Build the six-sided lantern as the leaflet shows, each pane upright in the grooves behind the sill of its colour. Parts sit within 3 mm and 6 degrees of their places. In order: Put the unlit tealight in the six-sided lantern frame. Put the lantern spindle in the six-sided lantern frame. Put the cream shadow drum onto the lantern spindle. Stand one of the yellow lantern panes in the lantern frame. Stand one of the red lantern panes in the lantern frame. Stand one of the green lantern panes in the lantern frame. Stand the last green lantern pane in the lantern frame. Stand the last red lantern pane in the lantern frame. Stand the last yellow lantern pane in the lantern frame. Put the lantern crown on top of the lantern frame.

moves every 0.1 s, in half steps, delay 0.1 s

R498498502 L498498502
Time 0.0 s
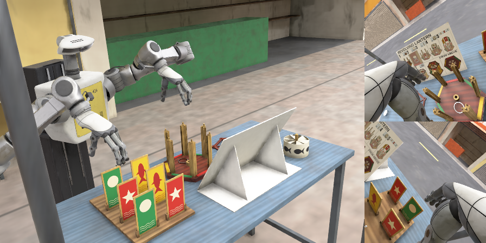C521 R435615483500600500589500454104t509490633i525612635m507613635r489613631e340615480 L484610595500600500411500546104t509510633i525388635m506387635r489387631e494576689

hold
Lr499511501
Lr499545493
Li501500500r500563468
Lr501551444
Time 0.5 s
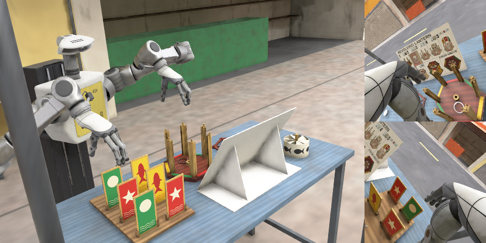C521 R435615483500600500589500454104t509490633i525612635m507613635r489613631e340615480 L484610595500600500411500546104t509510633i525388635m506387635r487435621e494576689

Lr502522452
Lr501504475
Lr500500492
hold
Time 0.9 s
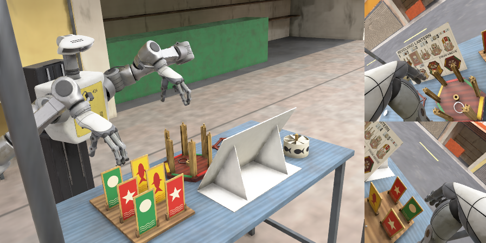C521 R435615483500600500589500454104t509490633i525612635m507613635r489613631e340615480 L484610595500600500411500546104t509510633i526388635m506387635r489457572e494576689

hold
Rr500489501
Rr499455493
Ri501500500r499437468
Rr500449443
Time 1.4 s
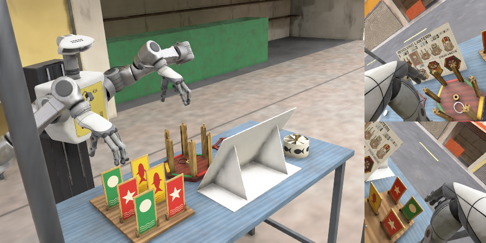C521 R435615483500600500589500454104t509490633i525612635m507613635r488579628e340615480 L484610595500600500411500546104t509510633i526388635m506387635r489457571e494576689

Rr500478451
Rr501497475
Rr501500493
Rr501500498
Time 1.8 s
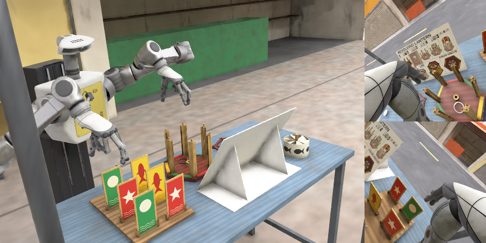C521 R435615483500600500589500454104t509490633i526612635m507613635r488543573e340615480 L484610595500600500411500546104t509510633i526388635m506387635r489457571e494576689

B501503500
B505510500
L501500506 B510519500
B515528500
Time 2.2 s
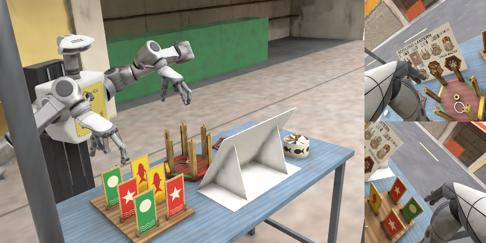C521 R437615484500600501589500454104t509490633i526612635m507613635r489543571e344615483 L486609596500600500411500546104t509510633i526388635m506387635r489457571e498576692

B519537500
B522545500
B525552500
B528556501
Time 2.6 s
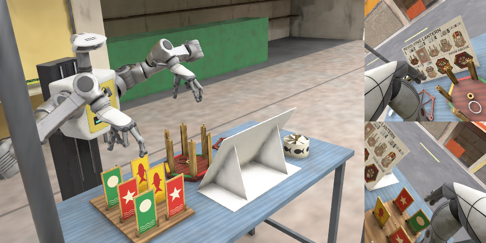C521 R453615496500600500589500454104t509490633i526612635m507613635r489543571e361615495 L502610608500600500411500546104t509510633i526388635m506387635r489457571e515576704

B530558501
B531560500
B530560500
B529559500
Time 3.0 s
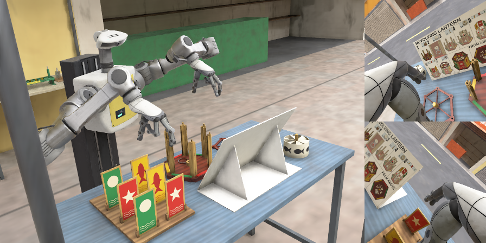C521 R476615512500600500589500454104t509490633i526612635m507613635r489543571e384615512 L525610624500600500411500546104t509510633i526388635m506387635r489457571e538576720

B528556501
B525551501
B522544500
R496498501 B518536500
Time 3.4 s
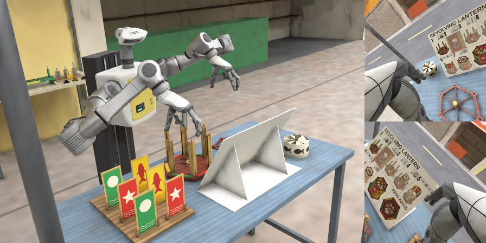C521 R498615528500600500589500454104t509490633i526612635m507613635r489543571e404615527 L546610640500600500411500546104t509510633i526388635m506387635r489457571e558576735

B514527500
B509518500
B505509500
hold
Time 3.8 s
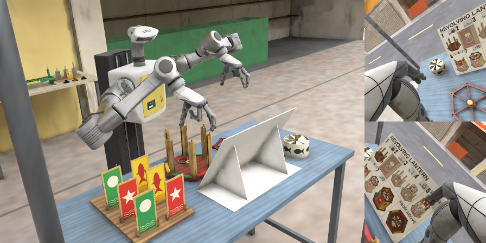C521 R507615535500600500589500454104t509490633i526612635m507613635r489543571e412615532 L556610647500600500411500546104t509510633i526388635m506387635r489457571e566576741

hold
hold
hold
hold
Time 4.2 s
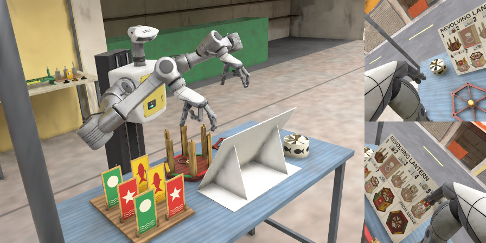C521 R507615535500600500589500454104t509490633i526612635m507613635r489543571e412615532 L555610646500600500411500546104t509510633i526388635m506387635r489457571e566576741

R468506504498492500500t501505501i500497501m500497500 L517524515500504500500t501495501i500503501m500503500
R431514503498482498500t501508501i500493501m500494500 L535548524500508500500t501492501i500507501m500506500
R407520504500474498500t502510500i500490500m500491500e404534518 L549566531498512500500t502490500i500510500m500509500
R397524503500470498500t502510500i500490499m500490500e407556526 L558578536498512500500t502490500i500510499m500510500
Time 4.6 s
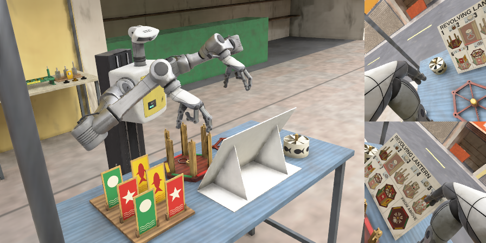C521 R498618535501600499593499462094t510497634i526606636m507608635r489543571e398618534 L561617649500600500413500550094t510503634i526394636m506392635r489457571e567583748

R393528504498470500500t502510500i500491499m500489500e420572531 L562584539500512500500t502490500i500509499m500511500
R391528503498470500500t502510500i500491500m500489500e434578537 L562584539500514498500t501495500i500509500m500511500
R390528501500470500500t502510500i500491500m500490500e438570540 L560584537498514498500t501495500m500505500
R390528501500470502500t502510500i500490500m500490500e427550544 L560586537498514500500t501496500i500504500m500505500
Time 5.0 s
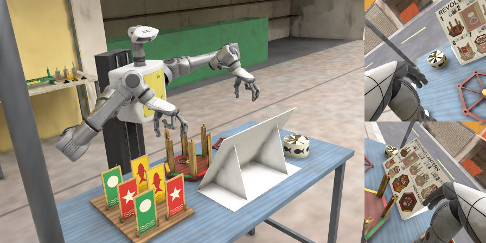C521 R475624535504600498599496484068t512510634i526593635m506594635r489543571e382636543 L574635657500600501419499558071t511493634i526406635m506406635r489457571e565596762

R391528503498468502500t502510500i500490500m500490500e416528549 L562584537500512500500t500497500m500502500
R391526503498468502500t500502500i500498500m500499500e416518551 L562582539500512498500t500488499i499507500m500507499r500499498
R389530503500470502500t501513498i499493499m500494498r500500498e415516557 L562584537498514498500t500499500i500501500m500501500r501500500
R391532503502470500500t500499500i500498500m500497500r500501500e418508560 L560582537498512498500r500500501
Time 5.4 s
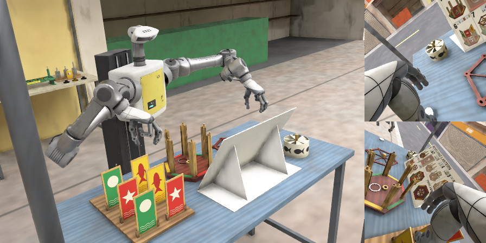C521 R452630535505600498600495507050t513519634i526584635m506586635r489543571e364642555 L587653664500600501425499566057t513485634i525412635m506411635r489456570e562605772

R394536502500470500500t499500500i500499500m500499500r500500501e422504562 L551570531498510498500
R400542501500472500500t500510499i500494500m500495500r500500499e428498561 L541554525498508500500
R423548501500478502500t500500501i500499500m500499500r500500501e441496554 L523530516
R447550500502486502500t500503500i500498500m500497500r500500499e453490544 L507508507500502498500
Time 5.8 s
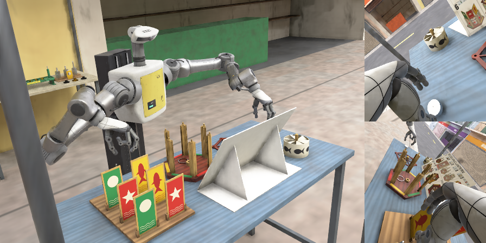C521 R431639535507600498596493527036t515527633i525578635m506580635r489544570e349644568 L597667670499600500430499571063t512489634i526410635m506409635r489457572e560610776

R474532501t499494501i500503501m500501501r500500501e470488526
R490510502500498500500i500502500e487492509
Ri500501500
hold
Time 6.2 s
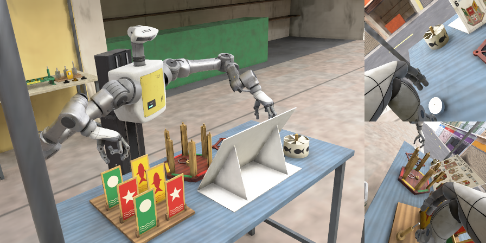C521 R426644535507600499595493531042t514522634i525581635m506580636r489544571e345643572 L598667670500600500430500572063t512489634i526410635m506409635r489457572e560610776

hold
hold
L498498502
R497496505
L498498502
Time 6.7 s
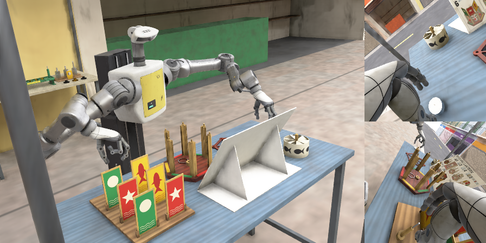C521 R426644535507600499595494531043t514522634i525580635m506580636r489544571e345642572 L598667670500600500430500572063t512489634i526410635m506409635r489457572e560610776

R498498502
hold
L498498502
L499510504t501496500i500504500m500503500
L499530504t501495500i500505500m500505500
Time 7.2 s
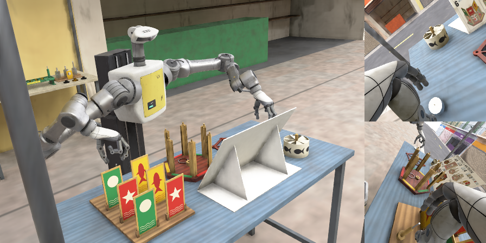C521 R426644535507600499595494531043t514522634i525580635m506580636r489544571e345642572 L598667670500600500430500572063t512489634i526410635m506409635r489457572e560610776

L499544504t501495500i500505500m500505500
L501546504t501496500i500505500m500505500
L500538502t501496500i500505500m500505500
L498524502t501496500i500505500m500505500
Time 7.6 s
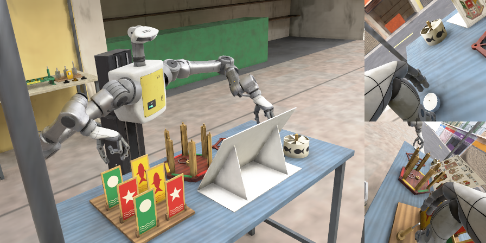C521 R426644535507600499595494531043t514522634i525580635m506580636r489544571e345642572 L598676671500600500430500572050t513483634i526417635m506416635r489457572e559616775

L498510502t501496500i500505500m500505500
Lt501496500i500505500m500505500
Li500505500m500505500
Lt501496500i500504500m500505500
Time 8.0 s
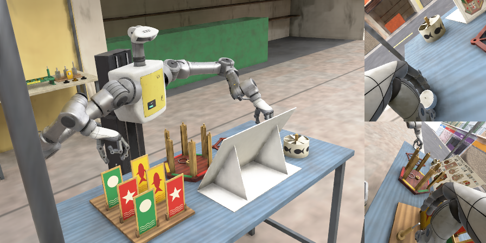C521 R426644535507600499595494531043t514522634i525580635m506580636r489544571e345642572 L598679671500600500430500572038t514478634i526423635m506423635r489457572e559617775

Li500505500m500505500
Lt501496500i500505500m500505500
L498494502t500499500i500501500m500501500
L498486502t500494499i500501499m500502499r500500498
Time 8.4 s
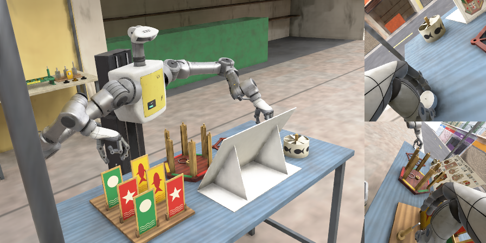C521 R426644535507600499595494531043t514522634i525580635m506580636r489544571e345642572 L598678671500600500430500572033t514477634i526428636m506427636r489457572e559617776

L498474502t501490498i499502499m500503498r500500497
L500468502t501491498r500500497
L500472502t501491498i499505499m500505498r500500497
Lt500492499r500500497
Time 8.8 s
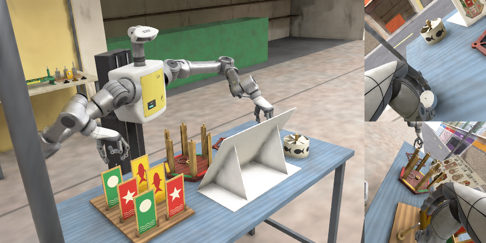C521 R426644535507600499595494531043t514522634i525580635m506580636r489544571e345642572 L598673671500600500430500572032t514475634i525427635m506426635r489456569e559614776

Lt500492499m500505499r500500497
Lt500492499r500499497
L498498500t500491498i500504499r500499497
Lr500501500e502494498
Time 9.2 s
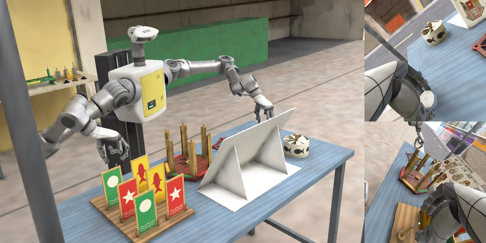C521 R426644535507600499595494531043t514522634i525580635m506580636r489544571e345642572 L598672671500600500430500572032t514475634i525427635m506427635r489456565e559614776

hold
hold
Lr500501501
hold
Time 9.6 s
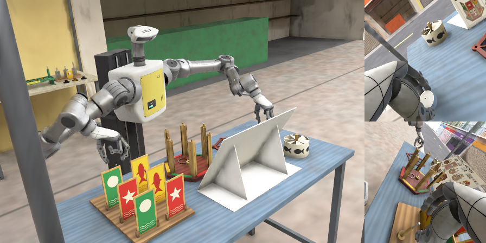C521 R426644535507600499595494531043t514522634i525580635m506580636r489544571e345642572 L598672671500600500430500572032t514475634i526427635m506427635r489458566e559613776

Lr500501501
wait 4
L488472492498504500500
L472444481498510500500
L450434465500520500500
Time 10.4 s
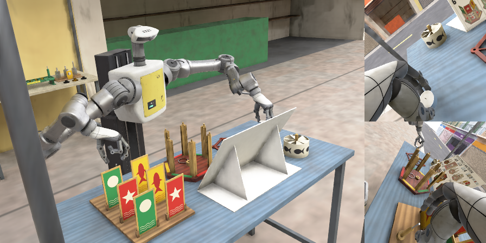C521 R426644535507600499595494531043t514522634i525580635m506580636r489544571e345642572 L595667669500600499433501574032t514475634i526427635m506427635r489458566e560610775

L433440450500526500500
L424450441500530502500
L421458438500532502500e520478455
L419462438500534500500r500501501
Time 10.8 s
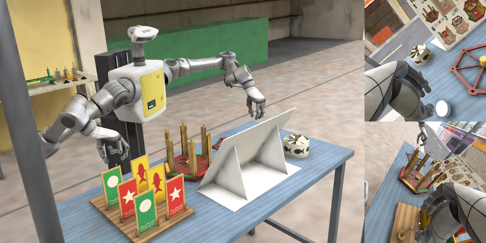C521 R426644535507600499595494531043t514522634i525580635m506580636r489544571e345642572 L580656656500600500450500587020t516467632i525431634m506431634r489458566e563605768

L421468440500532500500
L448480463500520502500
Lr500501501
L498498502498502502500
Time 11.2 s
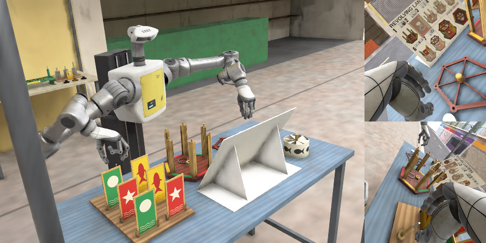C521 R426644535507600499595494531043t514522634i525580635m506580636r489544571e345642572 L569652648500600501464499593019t516467632i525431634m506431634r489460567e566603761

hold
Lr500501501
Lt499506502i500495501m500495501r500498503
L497504507500492500500t498509502i500492501m500492501r500496503
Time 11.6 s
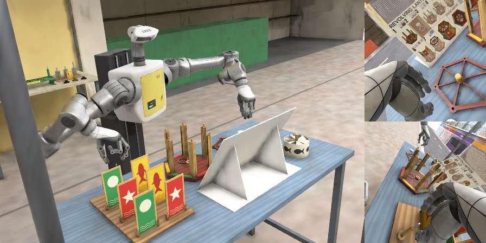C521 R426644535507600499595494531043t514522634i525580635m506580636r489544571e345642572 L569652648499600500465500594021t516468633i525430634m506430634r489460569e566603761

L494514513500482500500t498511501i500489501m500489501
L494524520500474500500t498511500i500489500m500489500
L492530524500468500500t498511500i500489500m500489500
L490534524500466498500t498510500i500490500m500490500
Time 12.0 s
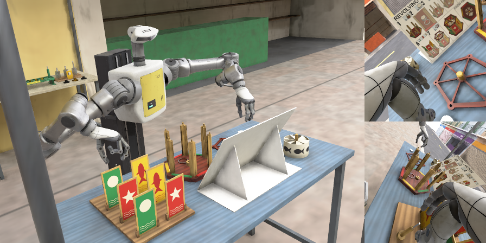C521 R426644535507600499595494531043t514522634i525580635m506580636r489544571e345642572 L568656651499600500448500586050t513482634i525416635m506416635r489457571e565608762

L490532524500466498500t499507500
L492532524500466500500
L492532524502464500500
L492528522502468498500
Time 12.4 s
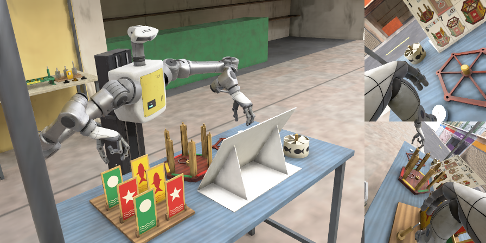C521 R426644535507600499595494531043t514522634i525580635m506580636r489544571e345642572 L566664656500600500428500569063t512489634i525410635m506410635r489457571e565615762

L493522518502476498500
L494514513500486500500
hold
hold
